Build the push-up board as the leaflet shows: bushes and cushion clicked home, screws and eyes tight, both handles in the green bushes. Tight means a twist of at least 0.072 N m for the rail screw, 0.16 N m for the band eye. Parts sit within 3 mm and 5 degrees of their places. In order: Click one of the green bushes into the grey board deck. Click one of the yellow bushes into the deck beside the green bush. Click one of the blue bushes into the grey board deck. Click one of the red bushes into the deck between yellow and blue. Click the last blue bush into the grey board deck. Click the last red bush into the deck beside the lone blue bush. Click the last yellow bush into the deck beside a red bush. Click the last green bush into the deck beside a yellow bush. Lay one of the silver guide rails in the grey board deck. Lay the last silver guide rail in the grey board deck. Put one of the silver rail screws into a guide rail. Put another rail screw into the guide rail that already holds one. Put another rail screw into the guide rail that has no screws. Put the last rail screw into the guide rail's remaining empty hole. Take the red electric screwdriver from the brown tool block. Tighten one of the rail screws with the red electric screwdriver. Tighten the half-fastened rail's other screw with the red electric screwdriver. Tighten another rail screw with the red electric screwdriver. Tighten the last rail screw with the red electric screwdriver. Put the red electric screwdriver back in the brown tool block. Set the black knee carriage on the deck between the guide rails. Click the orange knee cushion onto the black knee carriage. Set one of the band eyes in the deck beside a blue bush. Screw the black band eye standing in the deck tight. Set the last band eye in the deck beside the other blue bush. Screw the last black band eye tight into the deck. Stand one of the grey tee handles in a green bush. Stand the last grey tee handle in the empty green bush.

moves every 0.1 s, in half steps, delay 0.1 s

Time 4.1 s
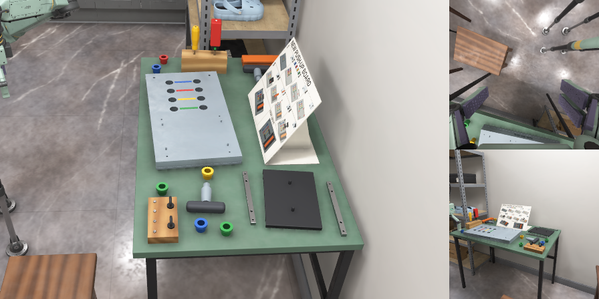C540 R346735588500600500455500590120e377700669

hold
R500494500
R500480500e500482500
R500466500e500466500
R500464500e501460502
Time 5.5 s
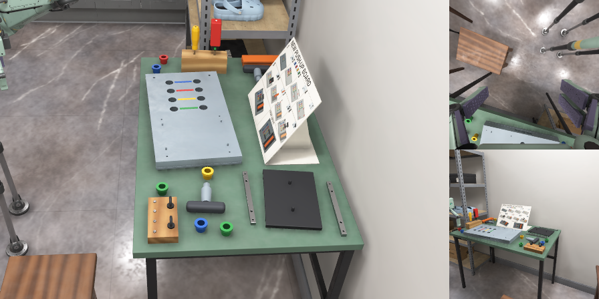C540 R346728588500600500456500590120e377693669

B529483493
B539478491
B547473489
B553469486
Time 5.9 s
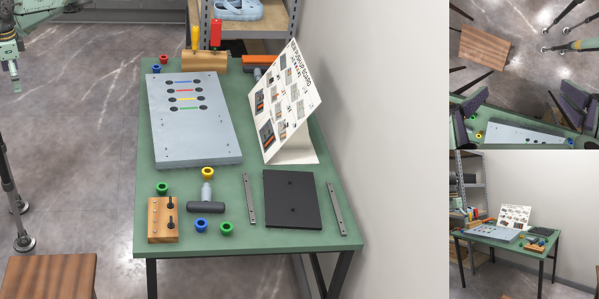C540 R359728586500600500457500591120e389693666

B556467486
B559466485
B559466485
B558467485
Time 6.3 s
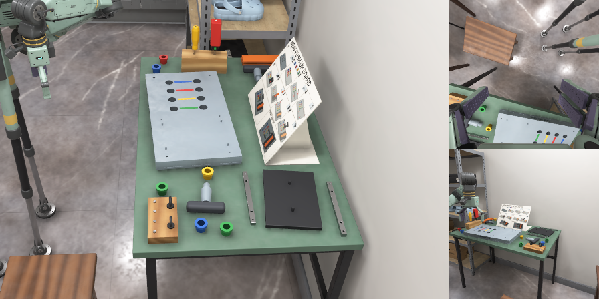C540 R383728579500600500461500592120e416693659

B552470487
B545474489
B537479491
B529484493
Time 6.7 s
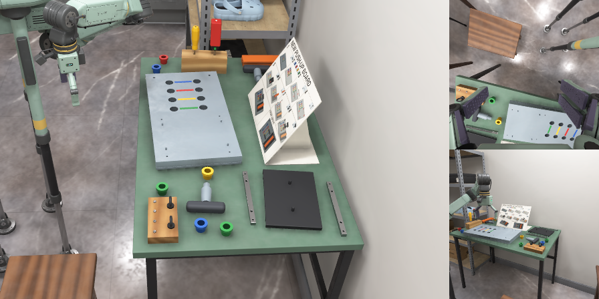C540 R404728573500600500465500594120e441693651

B518490496
B508496498
hold
hold
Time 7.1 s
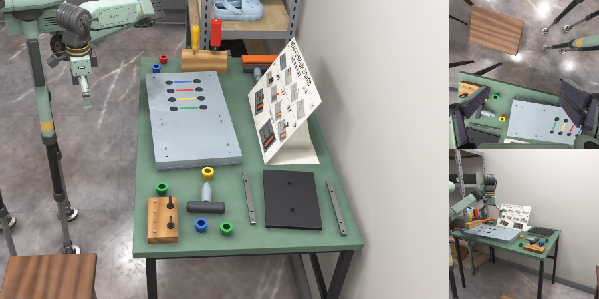C540 R411728571500600500466500594120e451693648

hold
hold
hold
R504504499500496500460
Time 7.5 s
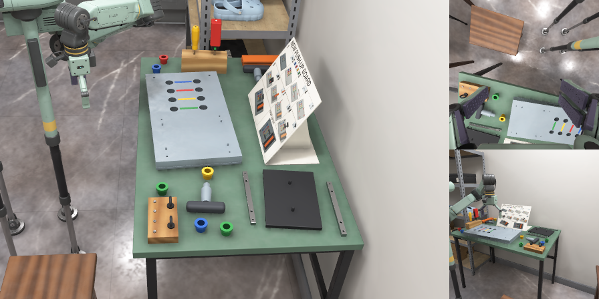C540 R410728571500600500466500594120e450693648

R532528489500480500460e519534492
R559556477500462500460e527548495
R575572471500450500460e525544502
R578572471500446500460e518528509
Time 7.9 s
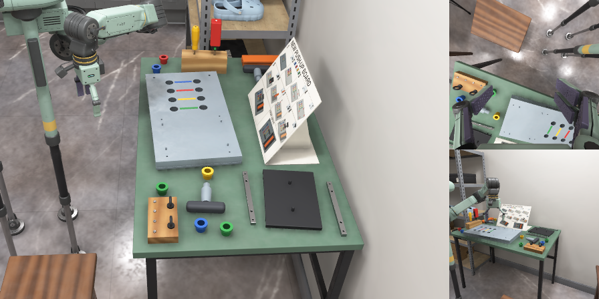C540 R418735568500600500449500586104e453699647

R575568471500448500460
R579572470499448498463
R578570471499450498500
R578570471499448498500
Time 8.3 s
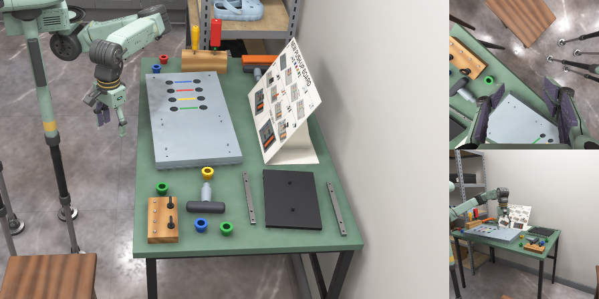C540 R434750562500600500421500562068e456704648

R579572470499448498500
R578572471499448498500
R575570471499450498500
R575570471499448498500
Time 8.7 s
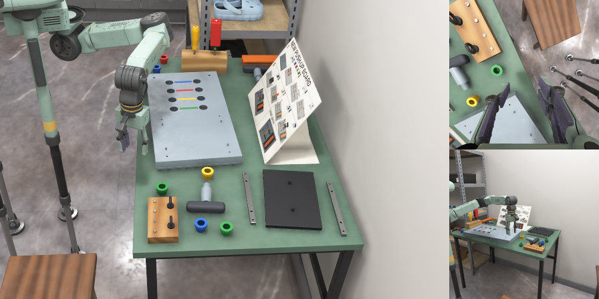C540 R450764556500600501404500529054e458710646

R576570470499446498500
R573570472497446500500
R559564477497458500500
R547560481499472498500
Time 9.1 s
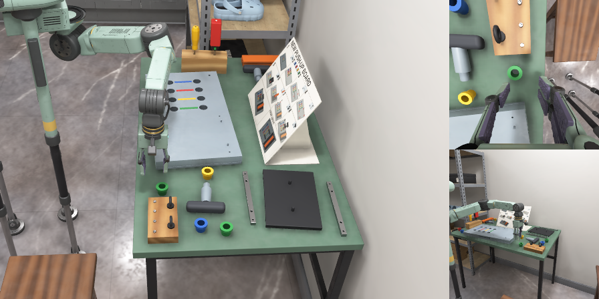C540 R465779550499600500400499492054e459718641

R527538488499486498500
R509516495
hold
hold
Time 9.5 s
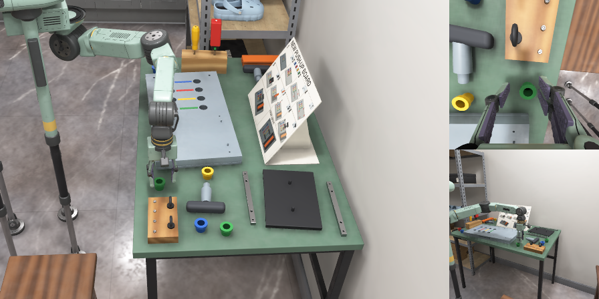C540 R470786548500600500401500483054e459723638

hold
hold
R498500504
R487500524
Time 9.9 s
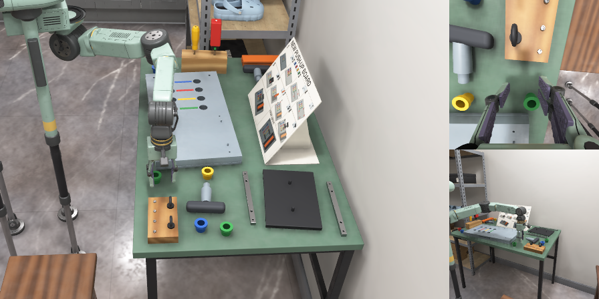C540 R470785548500600500401500483054e459722638

R476500546
R468500558
R470500557501502502500
R481500537
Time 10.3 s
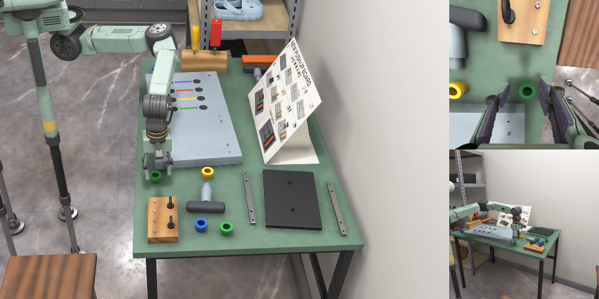C540 R465786558500600499401500483054e462720647

R493500514
hold
hold
R498524501
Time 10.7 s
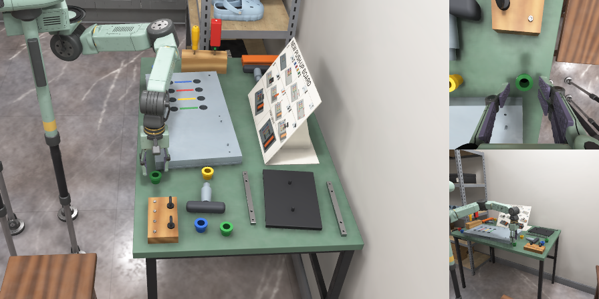C540 R463786561500600500401500484054e463719651

R498542501500498500500
R498538501
hold
hold
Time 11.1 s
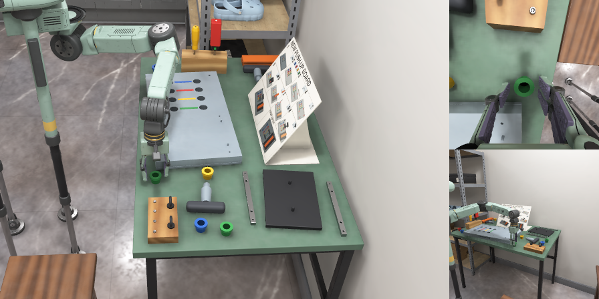C540 R463792561500600500401500483054e463722651

hold
R500500500500500500470
hold
hold
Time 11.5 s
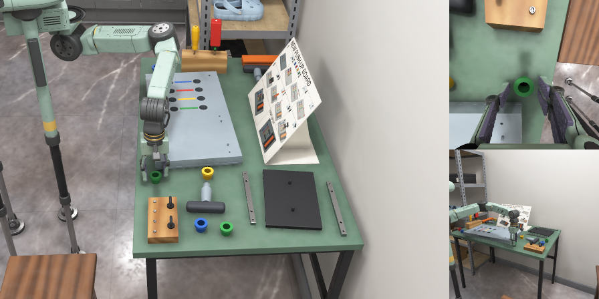C540 R463792561500600500401500483050e464722651

hold
hold
hold
hold
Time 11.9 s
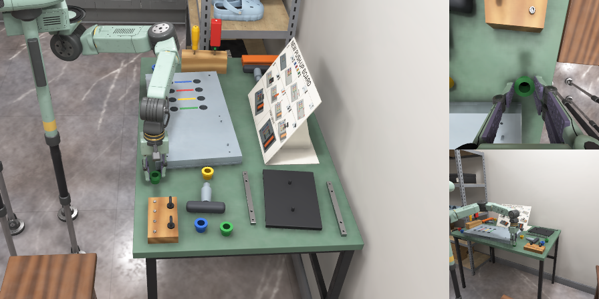C540 R463792561500600500401500483037e464722651

hold
R500494500
R501462502
R502428509
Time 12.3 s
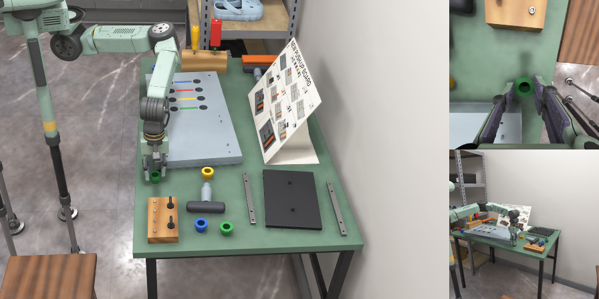C540 R463791561500600500401500483036e463722651

R505414530
R507424554
R509452584
R511480603
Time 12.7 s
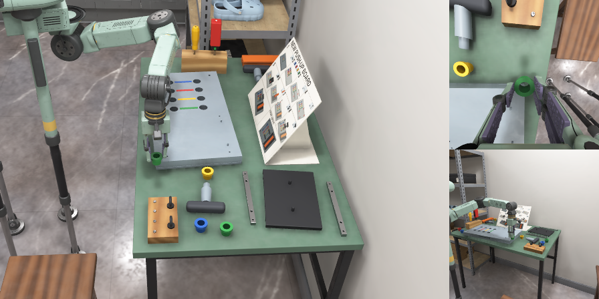C540 R464775569500600499401500483036e463714657

R513498615
R514504619
R513506617
R513506617
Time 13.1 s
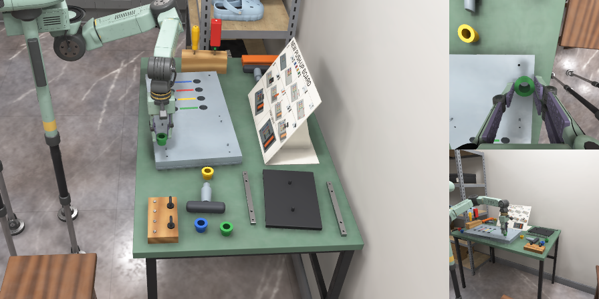C540 R466774592500600499401500483036e463711679

R512508616
R514508616
R514506616
R514506619
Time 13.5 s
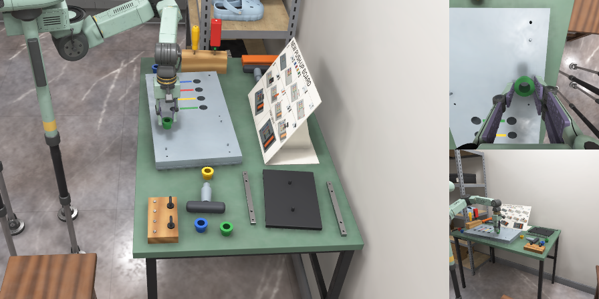C540 R469775616500600500401500483036e458712703

R512508613
R512510613
R511516606
R510520589
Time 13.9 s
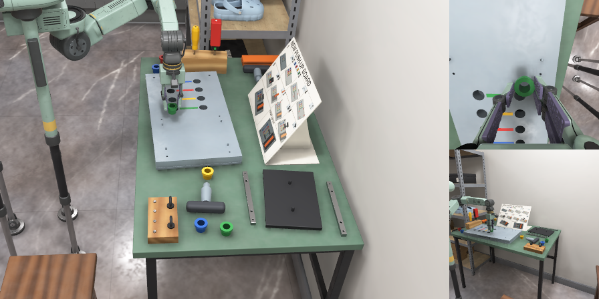C540 R472777639500600500401500483036e448714724

R507518552
R503510519
R501504502
hold
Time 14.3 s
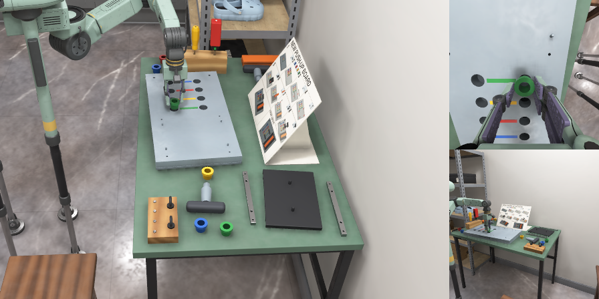C540 R473780649500600500401500483036e441717733

hold
R498502501
R497506500
R497506500
R500506500
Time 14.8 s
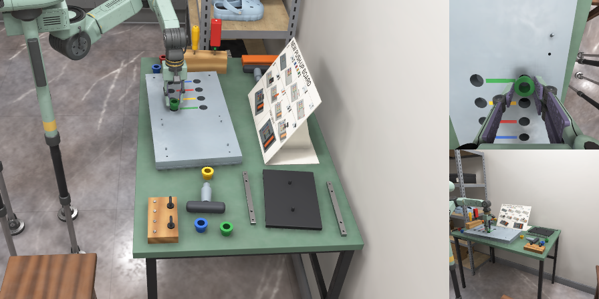C540 R472781649500600500401500483036e441717733

R500508500
R500510500
hold
R500502500
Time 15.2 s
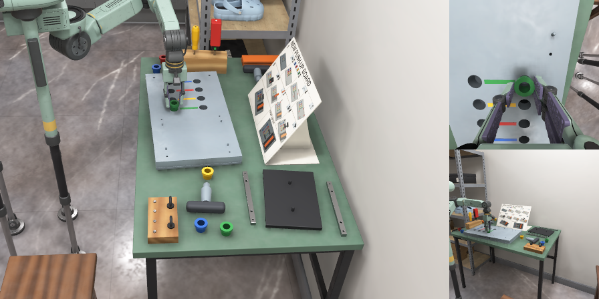C540 R472782649500600500401500483036e442718733

hold
hold
R500518500
R500530500e506520500
R498526501
